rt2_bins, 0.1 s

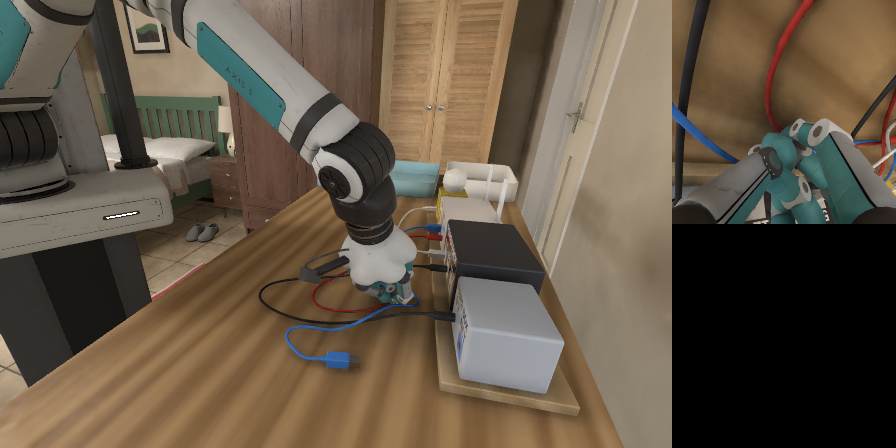R 528 454 851, -10 38 -92, -30 87 39, 24, tips 0 32 88, 5 2 143, -3 -12 124, 9 -13 107, -6 2 143. Base. Camera 833 140 1162, -75 52 -40, 57 82 1

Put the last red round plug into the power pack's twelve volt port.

0 129 125 128 128 128 128 204 128 128 128 128 128 128 128 128 128 128 128 128 128 128 128 128 128 128
